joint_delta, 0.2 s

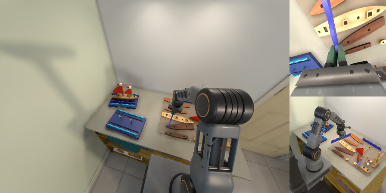R joints -13 28 109 -3 40 26, 498 93 944, 7 -2 -100, -19 -98 0, 7. Torso joints 526. Base. Camera 18 189 1555, 67 19 -71, 27 -96 0

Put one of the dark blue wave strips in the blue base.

R434483521507495426493 B500500500
